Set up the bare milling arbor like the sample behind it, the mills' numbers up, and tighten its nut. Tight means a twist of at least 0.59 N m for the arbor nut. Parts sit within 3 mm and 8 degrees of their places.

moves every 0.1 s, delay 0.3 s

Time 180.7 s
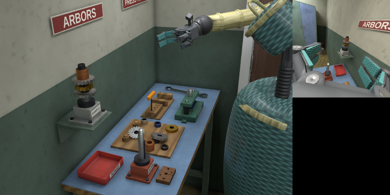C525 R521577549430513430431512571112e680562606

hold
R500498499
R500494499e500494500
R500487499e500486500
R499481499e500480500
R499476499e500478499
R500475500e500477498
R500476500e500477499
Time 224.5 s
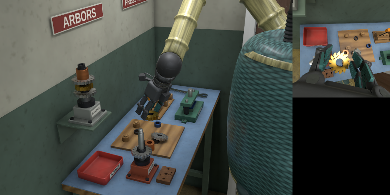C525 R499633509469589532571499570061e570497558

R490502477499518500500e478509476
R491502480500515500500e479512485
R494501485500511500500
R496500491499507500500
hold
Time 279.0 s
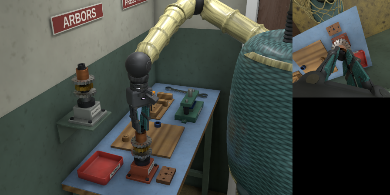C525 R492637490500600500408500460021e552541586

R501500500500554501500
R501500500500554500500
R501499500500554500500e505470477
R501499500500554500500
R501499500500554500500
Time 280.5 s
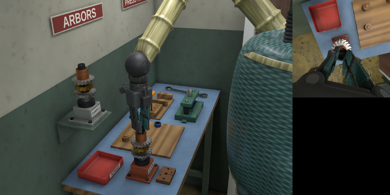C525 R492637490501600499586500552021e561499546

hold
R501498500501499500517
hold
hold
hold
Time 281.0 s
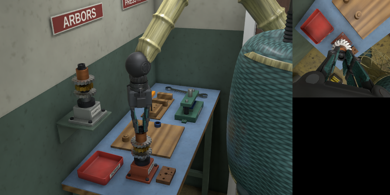C525 R492638490500600499599500517021e562494537

R500500500500495500500
R500500500500475500500
R500500500500454499500e494519538
R500501501500445499500
R500501500500444500500
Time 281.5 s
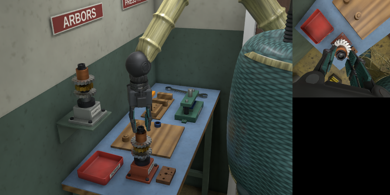C525 R492637490500600500597500525038e562496541

R500501499501444500500
R500500500501444500500
R500500500501445499500e493529533
R500500500501445499500
R500500499500444500500
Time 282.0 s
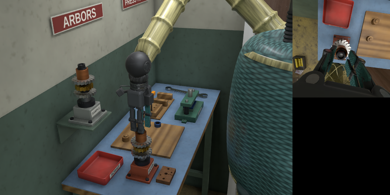C525 R492637490500600500540500592038e559507559

R500501499500444500500
R500501501501444500500
R500500500501444499500
R500500499501445499500e496525516
R500500499501446500500
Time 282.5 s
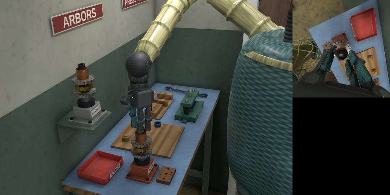C525 R492637490500600500441500581038e555524576

R500500500500447500500
R500500500500447499500
R500501500501447499500
R500500499501447500500
R500500499501447500500
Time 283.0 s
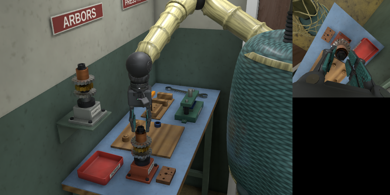C525 R492637490499600500400499493038e553538585

R500500500501447500500
R500500500501447500500
R500500499500446499500
R500501500501446499500
R500500500501446500500
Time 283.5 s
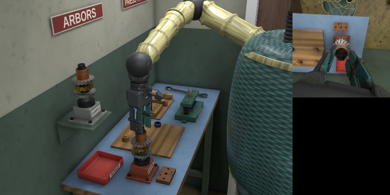C525 R492637490499600500460500408038e551552591

R500500500500452500500
R500500499500463500500
R500500500501476500500
R500500500501487500500
R500500499500494500500
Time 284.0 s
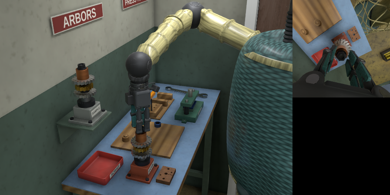C525 R492637490500600499544500410038e550559594

hold
hold
R500500500500500500479
hold
hold
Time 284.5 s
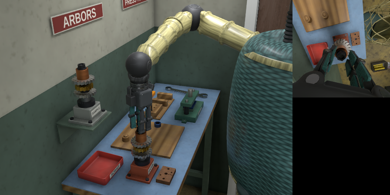C525 R492637490500600499565500424038e550561594

hold
R500500500500504500500
R500500500500522500500
R500500500500541500500
R500500500500550500500
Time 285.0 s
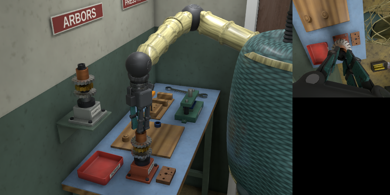C525 R492637490500600499565500424021e550561594

R500500500499551500500
R500500500499551500500e502486496
R500499500499552501500
R501499500500553501500
R500499500500554500500
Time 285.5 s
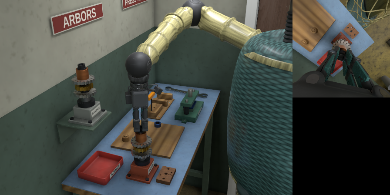C525 R492637490500600500492500400021e551553591

R500499500499554500500
R501499500499554501500
R501499500499554501500
R501499500500554500500
R501499500500554500500
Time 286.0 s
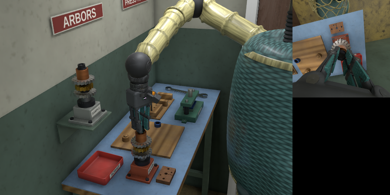C525 R492637490500600500418500443021e552545588

R501499500500554501500
R501499500500554501500e505472482
R501499501499555500500
R501499500499555500500
R501499500500554500500e506468475
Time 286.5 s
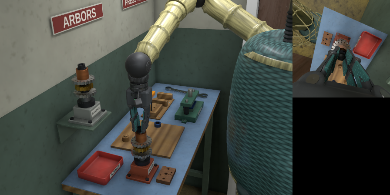C525 R492637490500600500408500539021e553533581

R501498500500554500500
R501498500500554500500
R501498500500554500500
R501498500500554500500e507468465
R501498500500554500500
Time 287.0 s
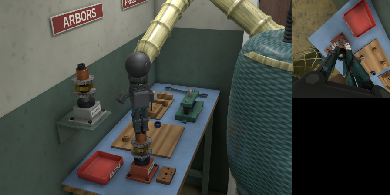C525 R492637490500600500484500599021e556518570

R501498500500554500500
R501498500500554500500
R501498500500554500500e509472453
R501498500501539501500
R501497500501517501500
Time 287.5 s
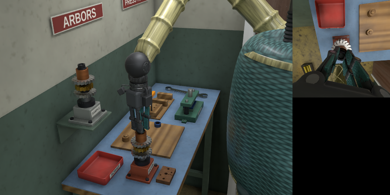C525 R492638490501600499575500567021e560503553

hold
hold
R501497500500499500517
hold
hold
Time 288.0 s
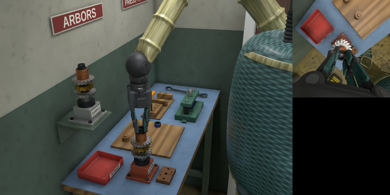C525 R492638490500600499599500517021e562495539

R500501500
R500501500500493499500
R500500500501473499500
R500500500501453500500
R500501501500445500500
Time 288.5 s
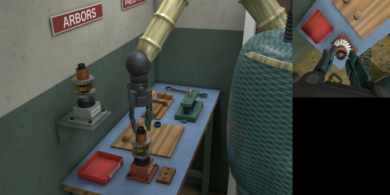C525 R492637490500600499598500518038e562495539

R500501500500444500500
R500500500501445500500e493529537
R500500499501444499500
R500500499501444499500
R499501500500444500500e494529528
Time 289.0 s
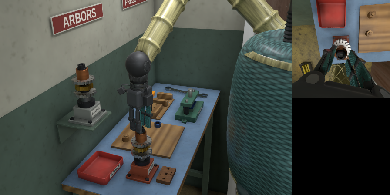C525 R492637490500600500548500588038e558509562

R500501500500444500500
R501500499501445499500
R500500500501445499500
R500501500501444500500
R500501500500445500500
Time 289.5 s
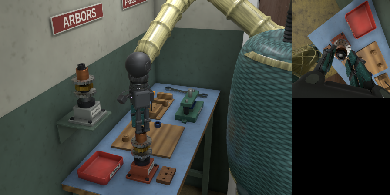C525 R492637490500600500457500590038e555522574

R500500500500446499500
R500500500501447499500
R500500499501447500500
R500500499501447500500
R500500500501447500500
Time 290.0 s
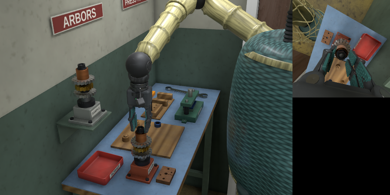C525 R492637490500600500401500511038e553537585

R500500500500446500500
R500501500500446499500
R500501500501447499500
R500500499501447500500
R500500499501447500500
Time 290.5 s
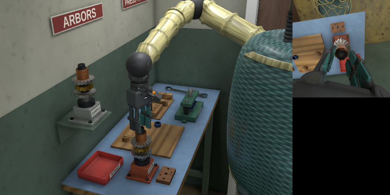C525 R492637490499600500436499423038e551549590

R500500500501446500500
R500500500500453500500
R500500499500464500500
R500500499501477500500
R500500500501488500500
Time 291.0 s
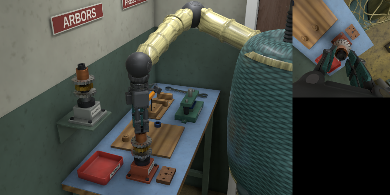C525 R492637490499600500530500405038e550559593

R500500500500495500500
hold
hold
R500500500500500500479
hold
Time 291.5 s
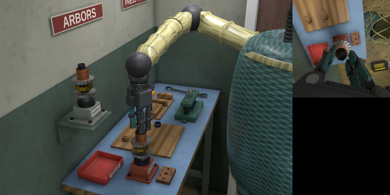C525 R492637490500600500564500423038e550562594

hold
hold
R500500500
hold
R500500500500505500500
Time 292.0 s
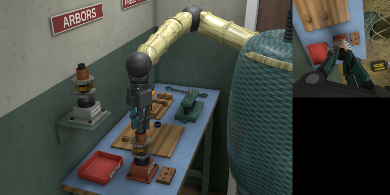C525 R492637490500600499565500424021e550562594

R500500500500523500500e501496500
R500500500500542500500
R500500500500551500500
R500500500499552500500
R500500500499551500500
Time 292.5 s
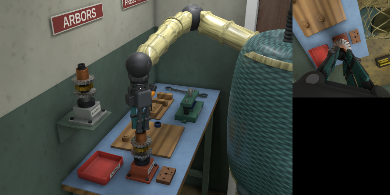C525 R492637490500600500537500407021e550560594

R500500500499551500500
R500500500500553501500
R500500500500554501500
R500500501499554501500
R500500501499554500500
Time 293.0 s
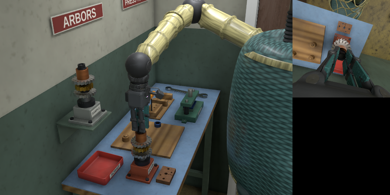C525 R492637490500600500453500411021e551552591

R501500501499554500500
R501499500500555501500
R501499500500555501500
R501499500500554500500
R501499501500554500500
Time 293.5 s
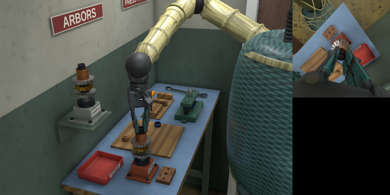C525 R492637490500600500400500502021e552539585

R501499501500554500500
R501499501500554500500e506470479
R501499500500554501500
R501499500500555501500
R501499500500555500500
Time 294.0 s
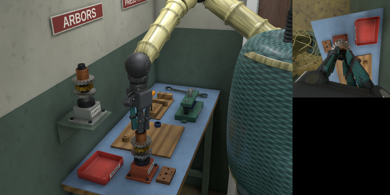C525 R492637490501600500440500580021e554529579

R501499500500554500500e507469470
R501498500500554500500
R501498500500554500500e507468463
R501498500500554500500
R501498500500554500500
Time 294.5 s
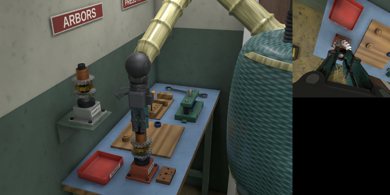C525 R492638490500600500536500593021e557513565

R501498500500553500500
R501498500500536500500
R501498500501515500500
hold
hold
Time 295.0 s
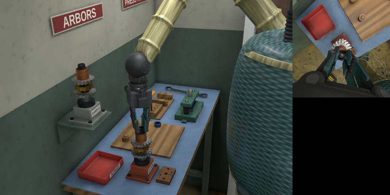C525 R492638490501600499598500520021e561498544

R501498500500500500517
hold
hold
hold
R500500500501498500500
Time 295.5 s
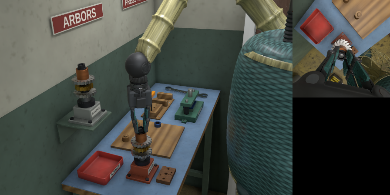C525 R492638490500600499599500517031e561497543

R500500500501481500500e498507511
R500500500500459500500
R500501501500447500500
R500501501500444499500e492528540
R500500499501444499500
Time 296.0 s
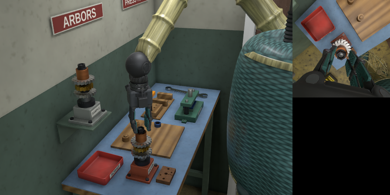C525 R492637489500600500589500545038e560500549

R499500498501444500500
R500500500500444500500
R500501501500444500500
R500501500501445500500
R500500499501444500500
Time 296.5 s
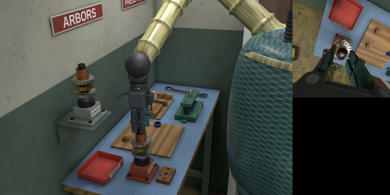C525 R492637489501600500516500599038e557513565

R500500499501444499500
R500501500501444499500
R500500500500445500500
R500500499500446500500
R500500500501447500500
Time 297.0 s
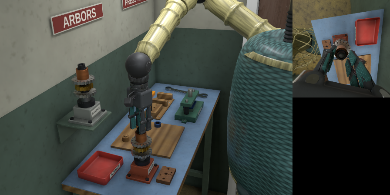C525 R492637490500600501417500556038e553532581

R500501500501447499500
R500500499501447499500
R500500500501446500500
R500500500500446500500
R501500500500447500500
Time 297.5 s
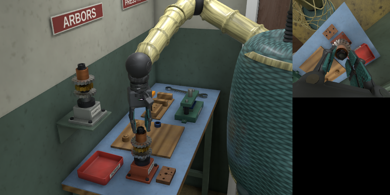C525 R492637490500600500408500461038e551545588

R500500500501447500500
R500501499501447500500
R500500499501447500500
R500500500501447499500
R500500500501449499500
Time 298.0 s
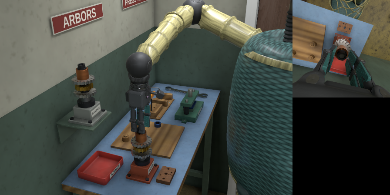C525 R492637490499600500473500404038e551554592

R500501499500459500500
R500500499500471500500
R500500500501484500500
R500500500501493500500
R500500500500497500500
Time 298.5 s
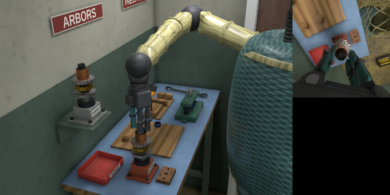C525 R492637490500600499556499417038e550562594

hold
hold
R500500500500501500479
hold
hold
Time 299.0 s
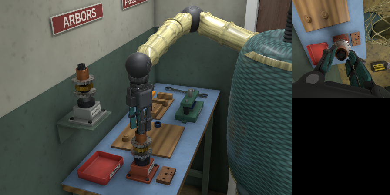C525 R492637490500600499565500424038e549563594

hold
hold
hold
R500500500500506500500
R500500500500526500500e500495498
R500500500500544500500
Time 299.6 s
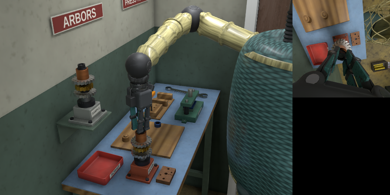C525 R492637490500600499564500423021e549563594

R500500500500552500500
R500500500499554501500
R500500500499554501500
R500500501499553500500
R500499500500553500500
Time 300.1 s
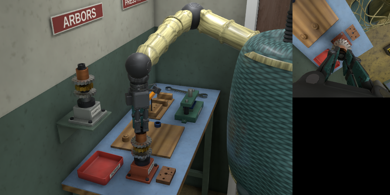C525 R492638490500600500505500400021e550557593

R500499500500553500500
R500499500500553500500
R500499501500554501500
R501499501500554501500
R501499501500553501500
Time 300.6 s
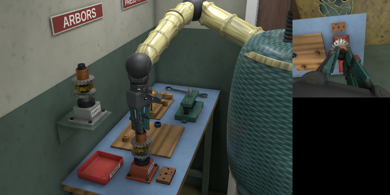C525 R492638490500600500426500433021e551549590

R501499501499553501500
R501499501499553501500
R501499500500553500500
R501499500500553500500
R501499500500554500500
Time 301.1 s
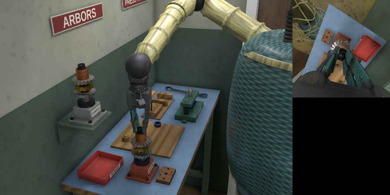C525 R492638490500600500403500525021e553537584

R501499501500554500500
R501499501500553500500e506469475
R501499501500553500500
R501498500500553500500
R501498500500553500500
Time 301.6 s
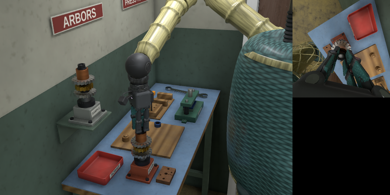C525 R492638490500600500478500597021e555521573

R501498500500553500500e507469465
R501498500500547500500
R501498500501528500500
hold
hold
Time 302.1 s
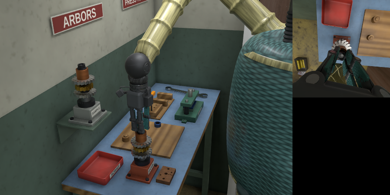C525 R492638490501600499561500579021e558509560

R501498501500499500517
hold
hold
hold
hold
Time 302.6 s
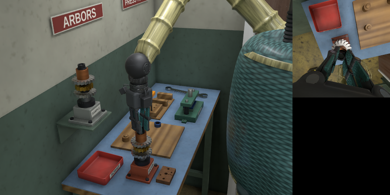C525 R492638490500600499579500561021e559505555

R500500499500484500500
R500500499501462500500
R500501501501449500500
R499501501500446499500
R500501499500454499500
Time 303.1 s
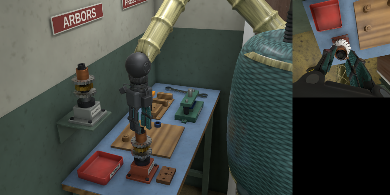C525 R492638490501600500573500568038e559506557

R500500499500465500500
R500500499501478500500
R500500500500489500500
R500500500500495500500
hold
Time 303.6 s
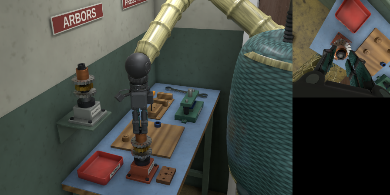C525 R492638490501600500497500600038e556520572

hold
R500500499500501500462
hold
hold
hold
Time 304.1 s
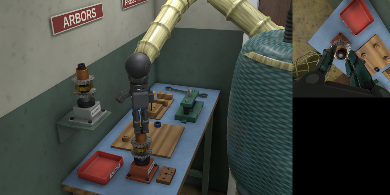C525 R492638490501600500486500599038e555522573

hold
R501500501500514500500e502490492
R501500501500533500500
R501500500500544500500
R501500500500547500500
